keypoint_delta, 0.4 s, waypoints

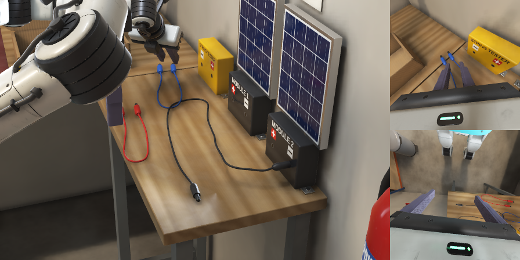R -145 482 917, 0 100 0, -27 0 96, 128. L -69 685 1549, 20 73 65, 95 3 -32, 30. Camera 767, 0 51 86, 100 -1 0

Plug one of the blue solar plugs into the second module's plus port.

R500500500 L500530542496492512494494506
